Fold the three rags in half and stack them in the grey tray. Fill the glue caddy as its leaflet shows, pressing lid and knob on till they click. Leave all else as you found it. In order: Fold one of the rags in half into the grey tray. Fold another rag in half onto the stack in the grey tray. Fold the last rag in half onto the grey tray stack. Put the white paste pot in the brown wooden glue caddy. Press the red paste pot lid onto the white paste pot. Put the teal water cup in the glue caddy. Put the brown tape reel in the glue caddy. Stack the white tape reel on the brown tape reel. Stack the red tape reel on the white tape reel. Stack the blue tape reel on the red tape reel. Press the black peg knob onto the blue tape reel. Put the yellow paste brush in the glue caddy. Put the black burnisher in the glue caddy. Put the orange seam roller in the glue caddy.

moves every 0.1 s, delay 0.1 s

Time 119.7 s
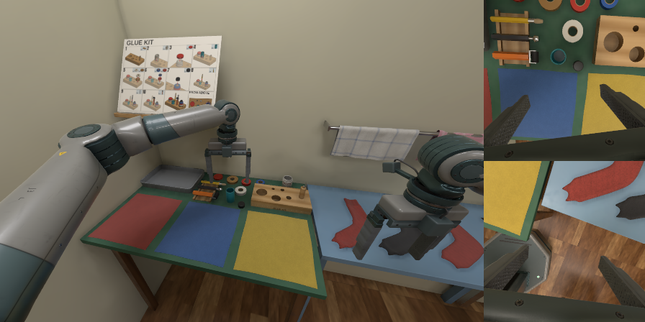C529 R583602312500600500600500499128e654558271 L483600384500600500600500499128e412542339 E500530

R499499499 L499499499
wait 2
Re500499500 L499500499e501500501
Le501499501
Re500495499 Le501498501
R499500499e500494499 Le500497501
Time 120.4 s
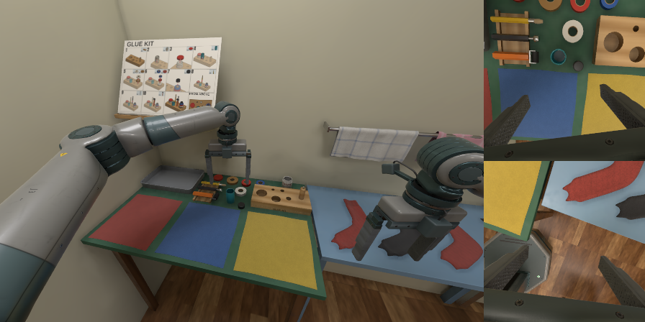C529 R583603312500600500600500498128e654558271 L483601384500600500600500499128e412543339 E500530

Re501491497
Re501491498 Le500495501
Re501491498 Le500495501
Re501490498 Le500493501
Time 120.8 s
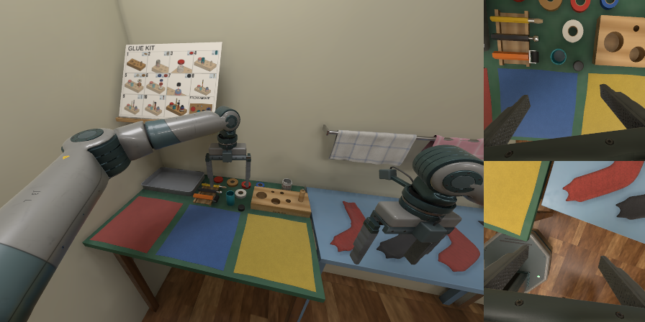C529 R583608312500600500600500498128e654560270 L483605384500600500600500499128e411545339 E500530

Re501488498 Le500493502
R499500499e501487498 Le500492502
Re501486498 L499500499e500492502
Re501485498 Le501491502
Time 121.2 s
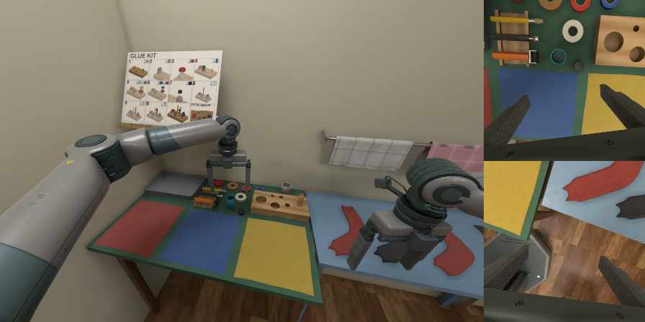C529 R583615312500600500600500499128e655563269 L483612384500600500600500499128e411550339 E500530

Re501484498 Le500490501
Re500485498 Le501490501
Re500483498 Le501490501
Re500482498 Le501490501
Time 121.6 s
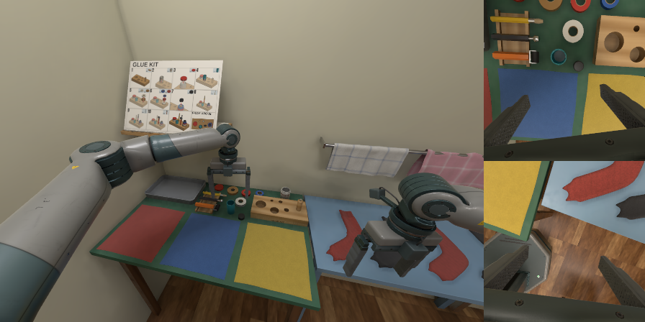C529 R583622312500600500600500499128e655564268 L483620384500600500600500499128e410553340 E500530

Re499481498 Le501489501
Re500482499 Le501488501
Re500484499 Le502490501
Re499485500 Le502491500
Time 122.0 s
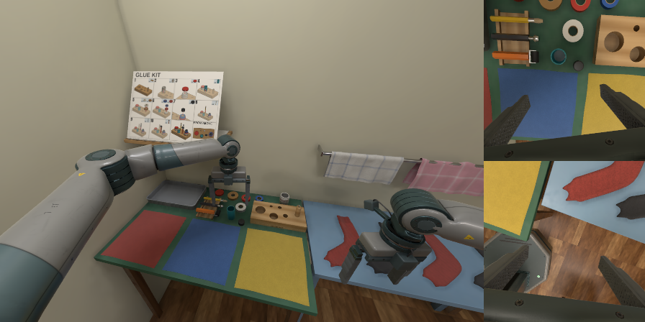C529 R583633312500600500600500499128e655569267 L483630384500600500600500499128e410559340 E500530

Re499484500 Le503491500
Re499482501 Le503490500
Re499484501 Le503490500
Re499486501 Le503491500
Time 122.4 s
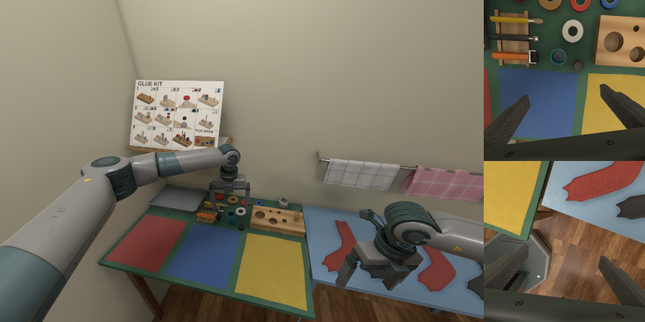C529 R583642312500600500600500499128e655572267 L483639384500600500600500499128e411564340 E500530

Re498487501 Le503491500
Re498485501 Le503490500
Re498484502 Le504490499
Re498483502 Le504490499
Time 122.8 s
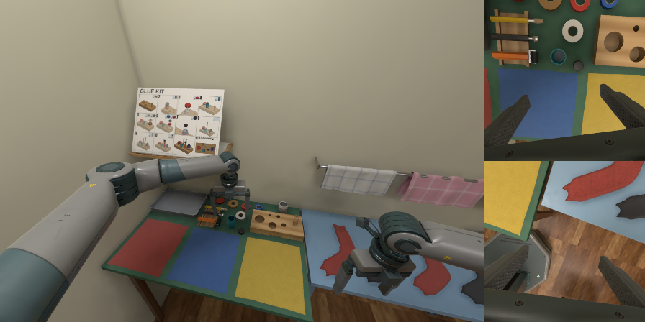C529 R583650312500600500600500498128e654575267 L483647384500600500600500499128e411569340 E500530

Re498483502 Le504489499
Re497483502 Le505489499
Re497483503 L499498499e505489499
Re497484503 Le505490499
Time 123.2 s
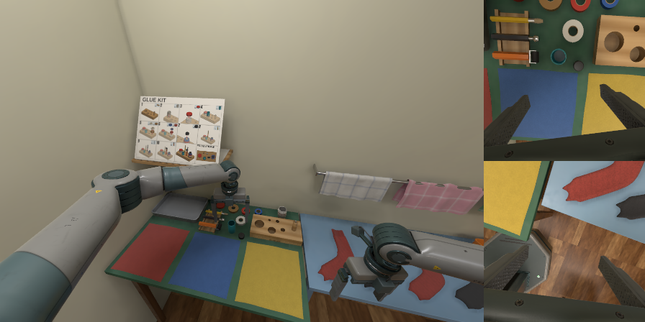C529 R583658312500600500600500499128e654577267 L483655384500600500600500498128e412573339 E500530

R499498499e497486503 Le505491499
Re497489502 Le505492499
Re498491502 Le505493499
R499498499e498492502 Le504494499
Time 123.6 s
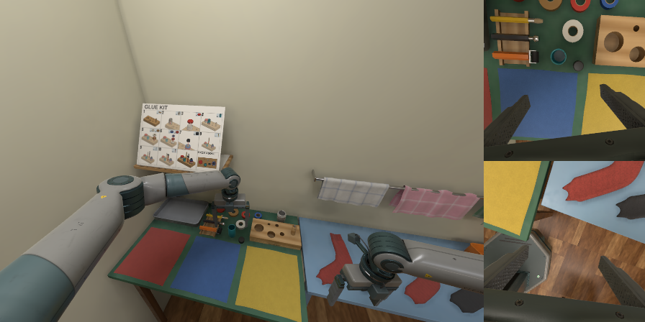C529 R583667311500600500600500499128e653581267 L483664384500600500600500499128e413579339 E500530

Re498493502 Le504495499
hold
Re498495502 Le503497500
hold
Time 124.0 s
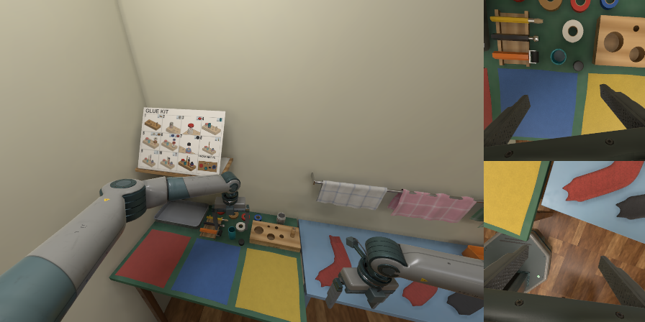C529 R583671311500600500600500499128e653582268 L483668384500600500600500499128e414581338 E500530

Re499496502 Le503498500
L499498499
hold
hold
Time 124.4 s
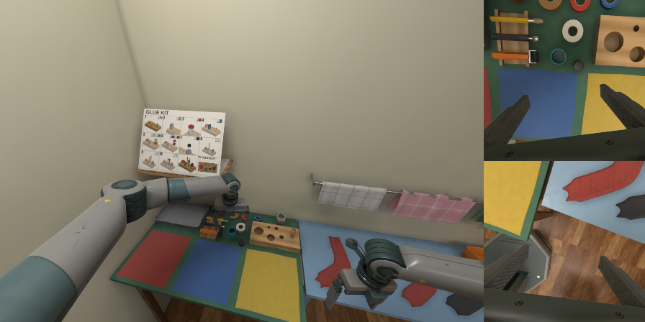C529 R583672311500600500600500499128e652582268 L483670384500600500600500499128e414581338 E500530

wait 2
L500499498
L501501496500499499500
L503504493500498498500e499513497
L505506490500497497500e498521495
L507508487499496496500e496527492
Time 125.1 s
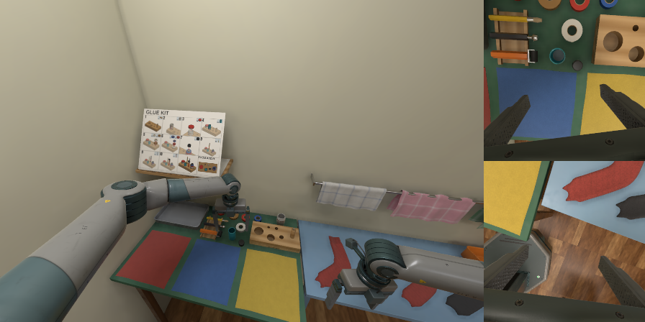C529 R583672311500600500600500499128e652582268 L484670383501600500600499499128e414582338 E500530

L508510486500495495500e494530490
L507511485500494495500e494534488
L506511484500492495500e492538485
L503511485500490494500e491542482
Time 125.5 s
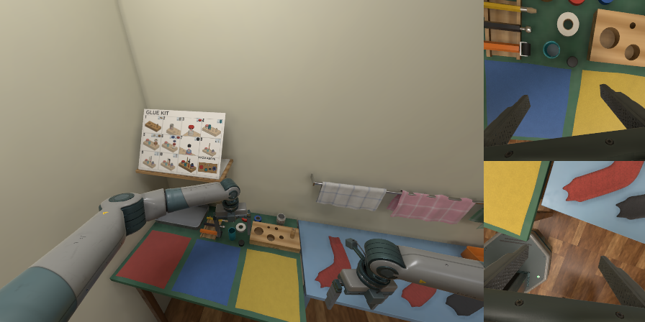C529 R583673311500600500600500499128e652582268 L486674379506600499600494505128e411592335 E500530

L500511486500488494500e489545478
L495511488501486494500e488546474
L489511491502484494500e487547471
L483511493502482494500e486546468
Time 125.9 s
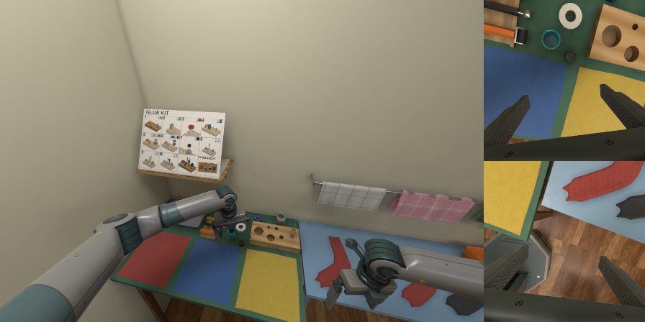C529 R583672311500600500600500499128e652582268 L487678375512599501598488518128e407607328 E500530

L476511494502480495500e485546465
L468510495502478496500e485544462
L460511496503476498500e485542460
L453511497503475499500e485538458
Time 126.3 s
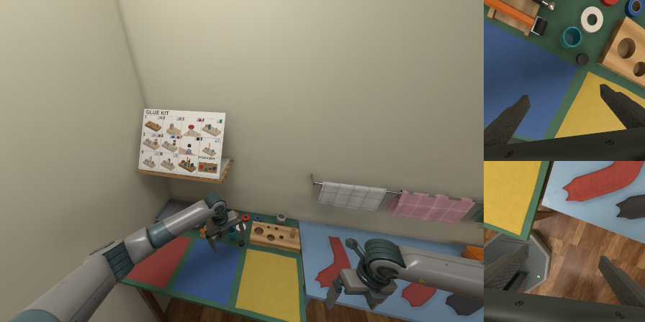C529 R583672311500600500600500499128e652582268 L482681373518598505591482536128e401623316 E500530

L447512496503474500500e485535458
L444511495503474501500e485531458
L441511492502475502500e486528459
L440509491502476503500e487523461
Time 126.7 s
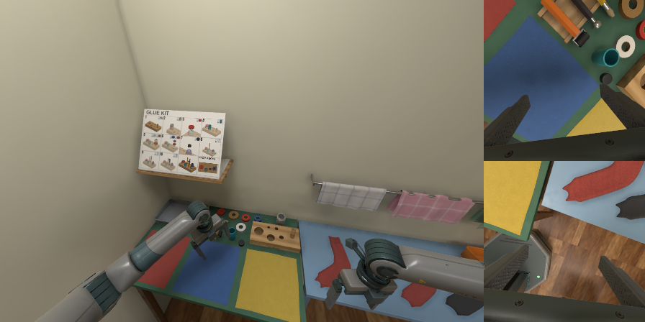C529 R583673312500600500600500499128e652583268 L466686372517598513576479561128e395636301 E500530

L441509490502478503500e488520464
L445507489502480504500e490516467
L450506488502482504500e491513471
L457504489501484504500e493510476
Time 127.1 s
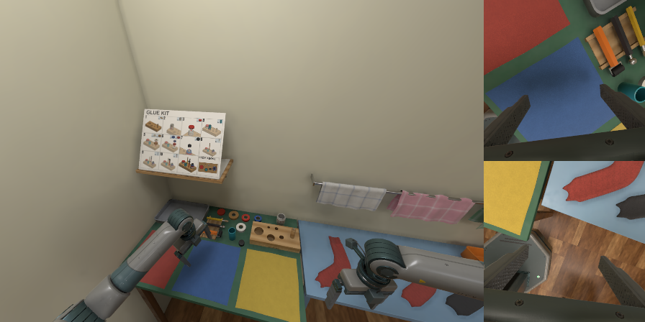C529 R583672312500600500600500499128e653582268 L444689369508598520554479581128e390643288 E500530

L465503490501487503500e494508482
L474502493501491502500e496505488
L484501495501495502500e498503493
L492500497500498501500
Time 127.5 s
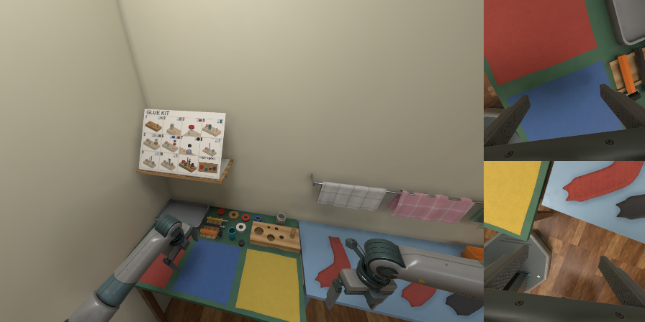C529 R583672312500600500600500499128e653583268 L431691367502598522541479589128e388646281 E500530

hold
hold
hold
hold
hold
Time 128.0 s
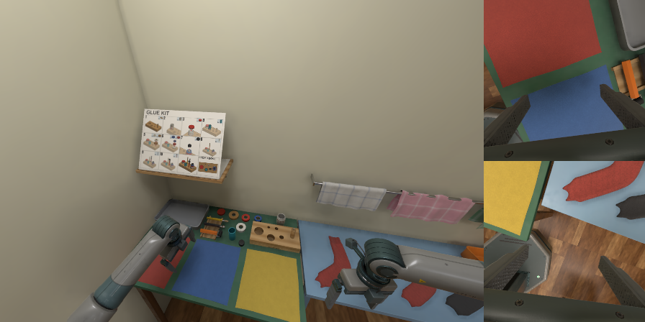C529 R583672312500600500600500499128e653583268 L429691366500598522540480590128e387646280 E500530

L499499498
hold
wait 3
R498499499
R493500499500502502500
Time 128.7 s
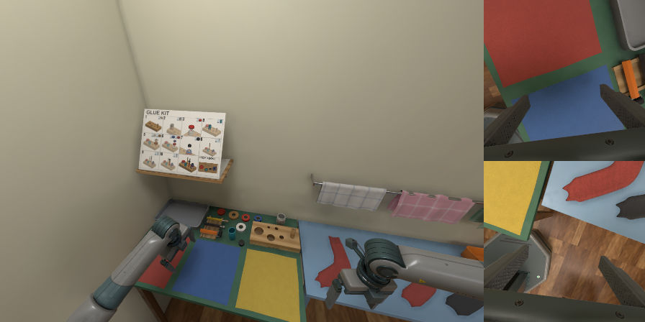C529 R583672312500600500600500499128e653583268 L429691366500598522540480590128e387646279 E500530

R486501498499503504500
R479502498498506507500
R471503498497508509500
R463503497496510512500
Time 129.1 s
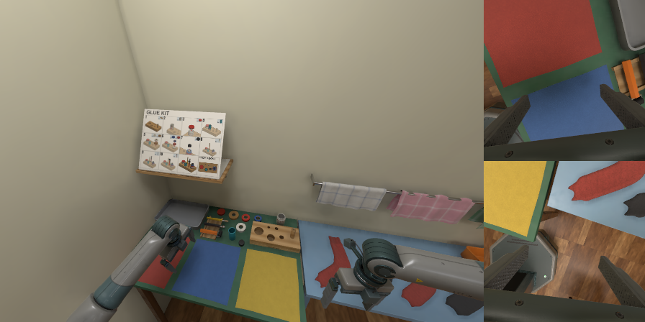C529 R578673312494600499600505494128e652584269 L429691366500598522540480590128e387646279 E500530

R455502497495512515500e493509511
R448501496494514517500e494507512
R442499497492517519500e491510514
R436496497490520521500e489513515
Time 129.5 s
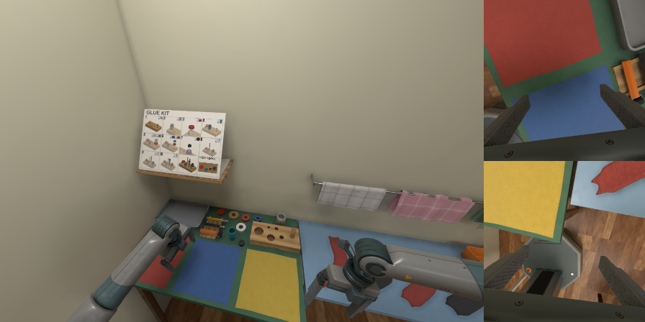C529 R563674311477597495595522479128e650587272 L429691366500598522540480590128e387646279 E500530

R431491498488522522500e488516515
R426487499485524524500e487517516
R423481502482527525500e485518517
R422476506479529526500e484519517
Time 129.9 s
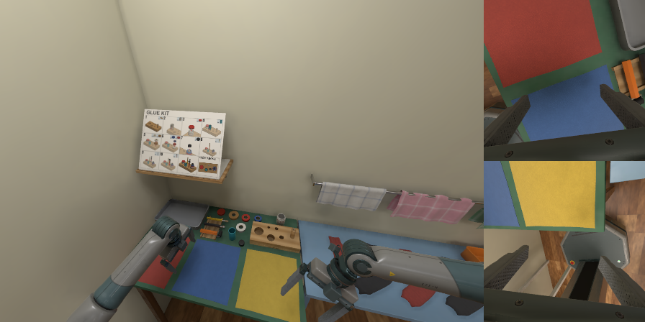C529 R543672311454588491581538455128e646592278 L429691366500598522540480590128e387646279 E500530

R421471509476531527500e482521517
R422466514473532528500e481523517
R425462520469533529500e479524517
R429459527466534529500e477525517
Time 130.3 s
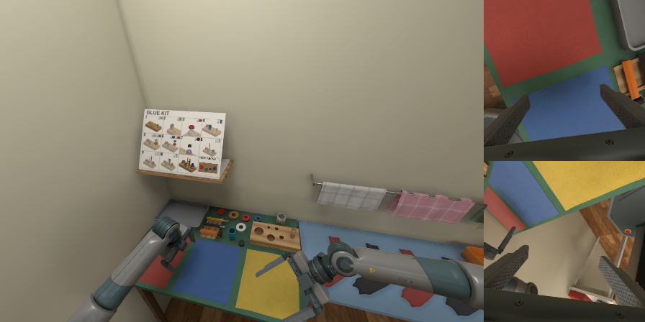C529 R513662315423563492540538417128e640598284 L429691366500598522540480590128e387646279 E500530

R435459534462535529500e475525517
R441460540459536529500e473527516
R449462547457536529500e472528514
R457467553455536529500e470529513
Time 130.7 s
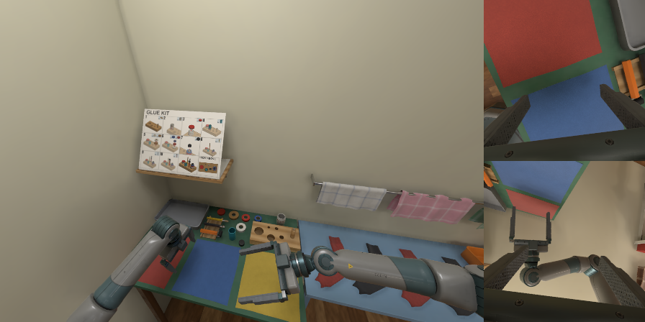C529 R491648327406533507493501400128e632606290 L429691366500598522540480590128e387646279 E500530

R466472557453535530500e469528512
R474479559452535531500e469528511
R484485561452535530500e469525510 L500499499
R493494560452535528500e470523509
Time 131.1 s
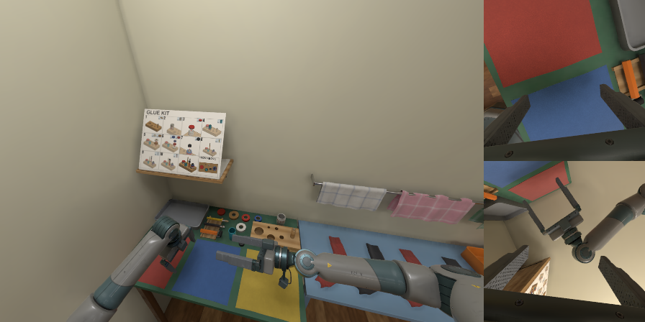C529 R480639347407510535467442426128e622615295 L429691366500598522540480590128e387646279 E500530

R502502556453534526500e473518509
R508512549454533524500e474515509
R512521540456532521500e476513509
R513530530457530518500e476511509
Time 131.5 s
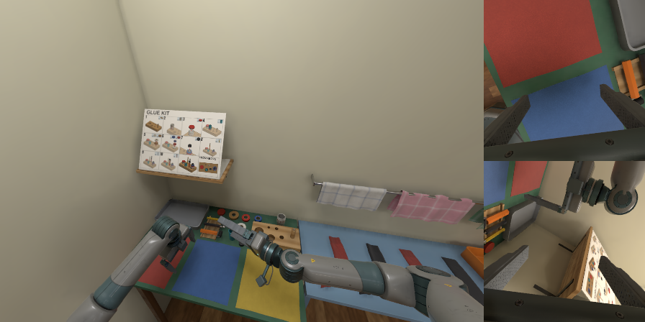C529 R480641366423510564473405483128e613621298 L429691366500598522540480590128e388646279 E500530

R514538520458529515500e477510509
R514544510459528512500e478509509
R514547499461527510500e478508509
R514549490462525507500e479507508
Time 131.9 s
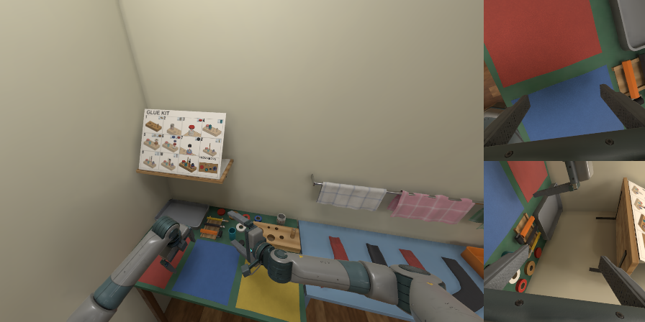C529 R485654373444534576495407537128e606625301 L429691365500598522540480590128e388646279 E500530

R513548481464524504500e479506508
R512546473466522502500e480506507
R511542467468520500500e481505507
R511538463470518498500e482505507
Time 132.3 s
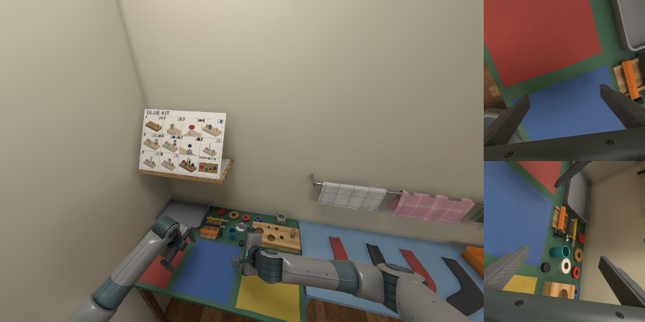C529 R489671366461562569516431571128e599628303 L429691366500598522540480590128e388646279 E500530

R511533461472516497500e483504506
R510528460475514496500e484504506
R510523460477512495500e485503505
R509518462480511495500e486503505
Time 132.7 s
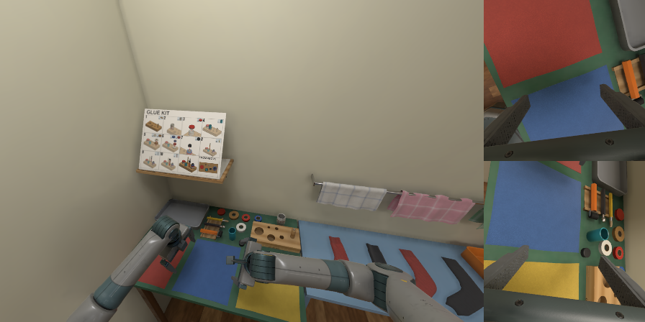C529 R492682353475582551529456585128e594629305 L429691365500598522540480590128e388646279 E500530

R508513465482509495500e488502504
R508510469485508495500e489501503
R507507473487506495500e491501503
R506505477490504496500e492501502
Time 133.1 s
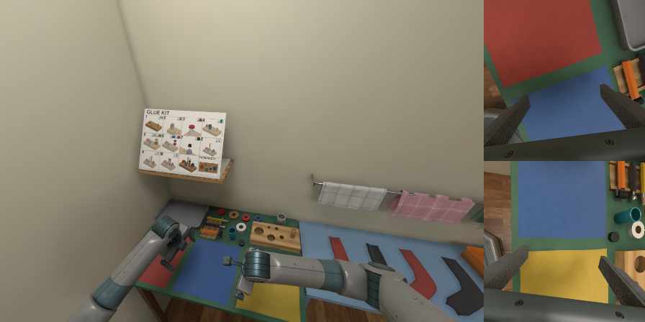C529 R495686343483591537536471589128e590631306 L429691366501598522540480590128e388646279 E500530

R505504482492503497500e494501502
R504502487495502498500
hold
R501500497499501499500
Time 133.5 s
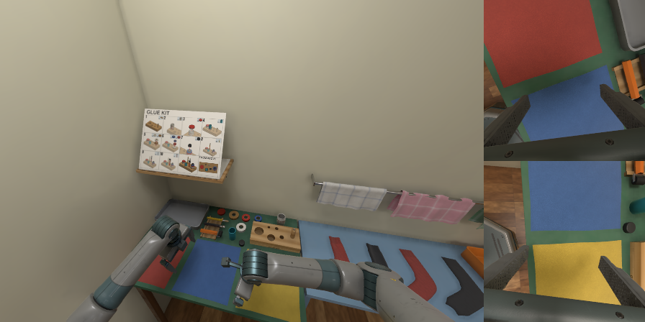C529 R496688336488596527539479590128e588631306 L429691365501598522540480590128e388646279 E500530

hold
R500499499
hold
hold
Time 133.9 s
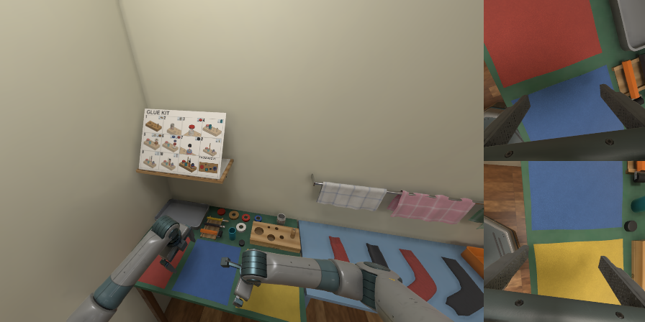C529 R496688336489596527540480589128e587631307 L429691366501598522540480590128e388646279 E500530

hold
hold
R501499498
R501498498
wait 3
B501500501
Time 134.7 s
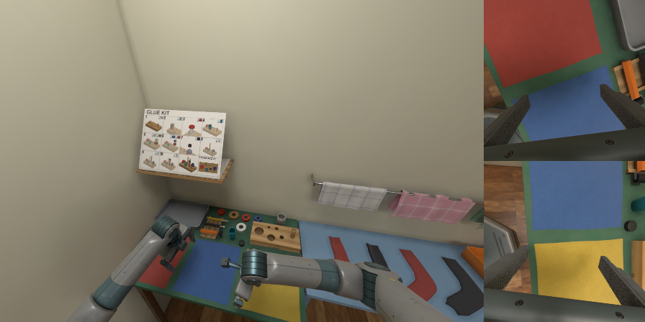C529 R496688336489596527540480589128e587631307 L429691366501598522540480590128e388646279 E500530

B507504507
B519511517
B532518529
B541523538
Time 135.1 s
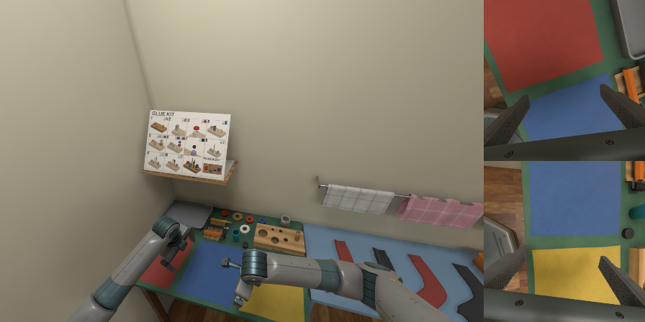C529 R496688337489596527540479589128e587631306 L428690367500597523540479589128e388646281 E500530

B546527543
B546527543
B541524539
B531518531
